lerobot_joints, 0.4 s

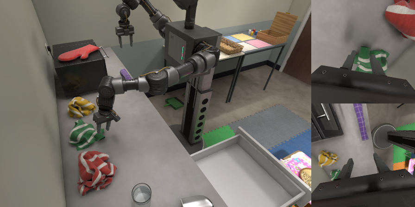R joints 144 22 -115 114 -67 44 -89, 430 -160 1272, 0 0 -100, -100 0 0, 60. L joints 86 17 -88 44 -74 -10 43, 728 250 980, 25 0 -97, 92 30 24, 44. Torso joints 808. Camera 766 1016 1739, -33 -70 -63, -90 43 0
{"right_j1.pos": 144.4, "right_j2.pos": 21.5, "right_j3.pos": -114.9, "right_j4.pos": 114.3, "right_j5.pos": -66.7, "right_j6.pos": 44.4, "right_j7.pos": -89.2, "right_grip.pos": 55, "left_j1.pos": 86.0, "left_j2.pos": 16.8, "left_j3.pos": -88.2, "left_j4.pos": 43.9, "left_j5.pos": -74.4, "left_j6.pos": -9.7, "left_j7.pos": 42.7, "left_grip.pos": 40, "t1.pos": 808.0}

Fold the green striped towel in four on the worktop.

{"right_j1.pos": 144.4, "right_j2.pos": 21.5, "right_j3.pos": -114.9, "right_j4.pos": 114.3, "right_j5.pos": -66.7, "right_j6.pos": 44.4, "right_j7.pos": -89.2, "right_grip.pos": 55, "left_j1.pos": 83.9, "left_j2.pos": 13.7, "left_j3.pos": -90.3, "left_j4.pos": 35.3, "left_j5.pos": -70.3, "left_j6.pos": -7.3, "left_j7.pos": 37.5, "left_grip.pos": 55, "t1.pos": 808.0}
